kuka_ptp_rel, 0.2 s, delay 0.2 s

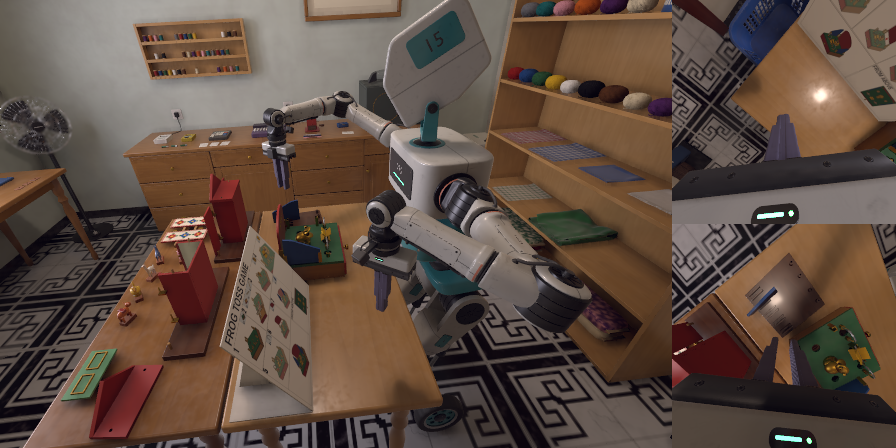R joints 124 46 -119 84 -67 89 -13, 511 -309 231, 0 1 -100, -71 71 0, 22. L joints 111 87 -92 135 -76 102 -81, 290 341 194, 0 0 -100, 76 -64 0, 0. Torso joints 326. Base. Camera 450 860 759, -10 -84 -53, -99 15 -5

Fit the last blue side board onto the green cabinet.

R: PTP_REL {A1 -0.20, A2 0.82, A3 -3.29, A4 -3.23, A5 0.06, A6 -1.34, A7 7.86}
L: PTP_REL {A1 -0.04, A2 0.06, A3 -0.04, A4 0.00, A5 -0.07, A6 -0.05, A7 -0.07}
